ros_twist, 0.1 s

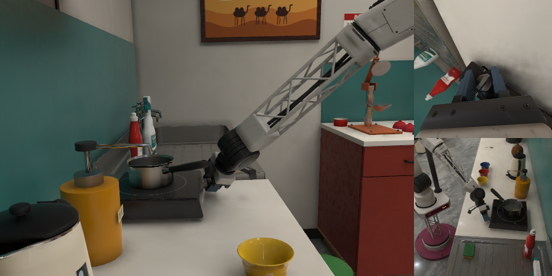R 774 168 39, 70 -14 -70, -59 43 -68, 33. Camera 43 965 392, 67 -72 -19, -73 -68 -3

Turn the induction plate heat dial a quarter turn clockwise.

twist: {linear: {x: 0.001, y: 0.000, z: -0.008}, angular: {x: 0.35, y: 0.30, z: -0.11}}
gripper: {position: 0.000}
